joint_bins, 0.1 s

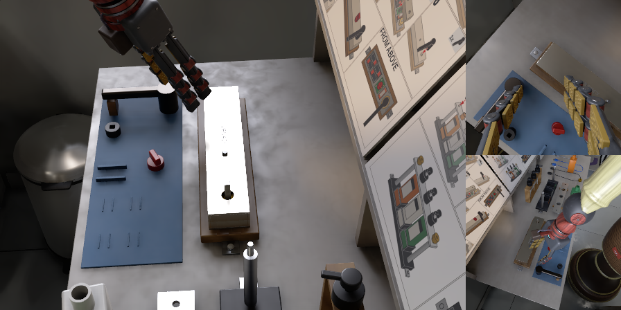R joints 9 14 37 103 24 4 141, 602 -83 94, 37 -3 -93, 9 -99 7, 66. Torso joints 259. Camera 219 -725 707, 42 56 -72, 79 -62 -2

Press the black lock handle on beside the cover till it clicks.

123 148 94 149 142 118 129 128 128
